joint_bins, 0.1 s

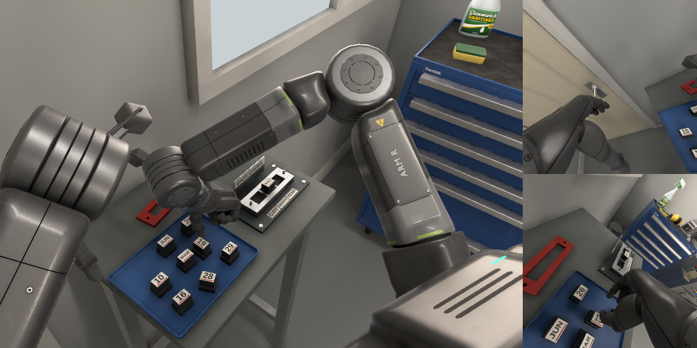R joints -37 142 42 106 105 -96 153, 457 -309 63, 2 9 -100, -24 -97 -9, 13, tips 15 27 124, 15 67 126, 6 43 74, -10 41 66, -22 39 60. L joints 123 6 -72 79 74 -103 69, 518 -48 268, 0 0 -100, -100 0 0, 96, tips 15 12 123, 21 -106 124, 4 -106 125, -13 -107 122, -28 -104 102. Torso joints 188. Camera 211 113 662, 24 -69 -68, -92 -38 6

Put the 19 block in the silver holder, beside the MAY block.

128 127 130 130 130 132 129 35 128 128 128 128 128 128 128 128 128 128 128 128 128 128 128 128 128 128 128 128 128 128 255 128 128 128 128 128 128 128 128 128 128 128 128 128 128 128 128
